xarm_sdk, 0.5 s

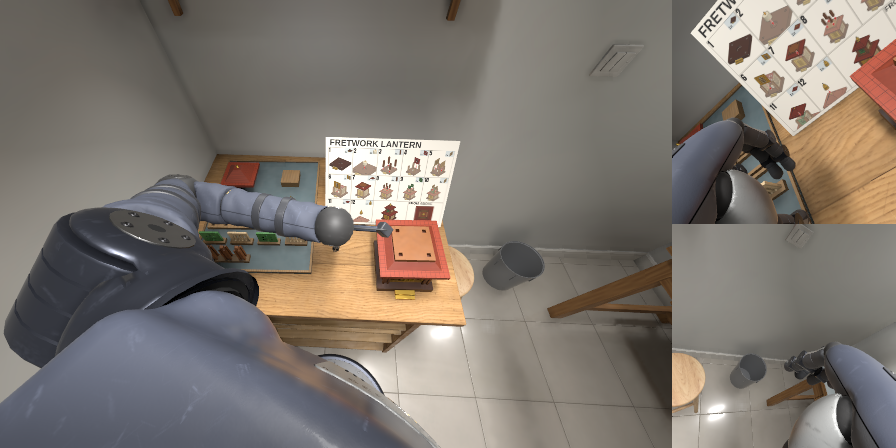R 530 -290 531, 0 0 -100, 100 0 0, 96, tips 15 -12 123, 21 106 124, 4 106 125, -13 107 122, -28 104 102. L 388 239 186, -9 3 -100, -83 -56 6, 38, tips 15 -20 125, 24 -72 126, 6 -73 125, -9 -40 66, -22 -39 59. Base. Head 35 56. Camera 108 41 766, 46 32 -83, 58 -82 0
right.set_servo_cartesian([529.6, -289.7, 530.8, -179.9, -0.1, 90.0])
right.set_gripper_position(850)
right.move_thumb(14.9, -12.1, 123.1)
right.move_index(21.1, 105.7, 124.2)
right.move_middle(4.0, 106.3, 125.3)
right.move_ring(-12.5, 106.7, 121.6)
right.move_little(-28.1, 104.4, 102.2)
left.set_servo_cartesian([388.3, 238.8, 186.1, 176.7, 4.1, -56.0])
left.set_gripper_position(333)
left.move_thumb(15.4, -19.8, 124.6)
left.move_index(23.6, -72.3, 125.6)
left.move_middle(6.2, -72.6, 125.5)
left.move_ring(-9.5, -40.3, 65.8)
left.move_little(-21.5, -38.9, 59.2)
base.move(0.0, 0.0, 0.0)
head.move(35.1, 56.0)

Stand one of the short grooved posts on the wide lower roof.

right.set_servo_cartesian([529.6, -289.6, 531.1, -180.0, 0.0, 90.0])
right.move_thumb(14.9, -12.0, 123.1)
left.set_servo_cartesian([320.3, 348.7, 174.2, 177.7, 8.9, -55.9])
left.set_gripper_position(316)
left.move_thumb(15.4, -21.8, 124.1)
left.move_index(23.6, -72.1, 125.5)
left.move_middle(6.3, -72.1, 125.5)
left.move_ring(-9.5, -40.4, 65.7)
left.move_little(-21.5, -39.1, 60.0)
head.move(35.0, 56.0)
